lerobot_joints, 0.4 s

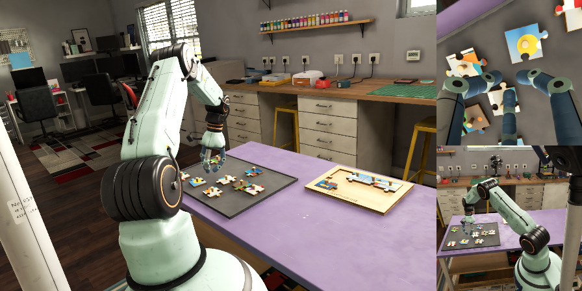R joints 60 48 75 21 64 -8, 313 -467 891, 10 25 -96, 46 -87 -18, 22, tips 0 -19 146, 17 9 146, -17 10 147. Torso joints 270. Base. Camera -530 262 1379, 69 -64 -34, -71 -69 -13
{"j1.pos": 59.7, "j2.pos": 48.3, "j3.pos": 75.0, "j4.pos": 21.4, "j5.pos": 64.4, "j6.pos": -8.1, "grip.pos": 16, "thumb_x.pos": 0.0, "thumb_y.pos": -19.2, "thumb_z.pos": 146.4, "index_x.pos": 16.6, "index_y.pos": 9.4, "index_z.pos": 146.4, "middle_x.pos": -16.8, "middle_y.pos": 9.8, "middle_z.pos": 146.6, "t1.pos": 270.4, "forward.pos": 0.0, "left.pos": 0.0, "turn_left.pos": 0.0}

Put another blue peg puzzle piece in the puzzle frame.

{"j1.pos": 55.7, "j2.pos": 50.1, "j3.pos": 72.4, "j4.pos": 24.3, "j5.pos": 66.5, "j6.pos": -19.6, "grip.pos": 16, "thumb_x.pos": 0.0, "thumb_y.pos": -18.8, "thumb_z.pos": 146.5, "index_x.pos": 17.1, "index_y.pos": 9.9, "index_z.pos": 146.4, "middle_x.pos": -16.9, "middle_y.pos": 10.0, "middle_z.pos": 146.5, "t1.pos": 270.4, "forward.pos": 0.0, "left.pos": 0.0, "turn_left.pos": 0.0}
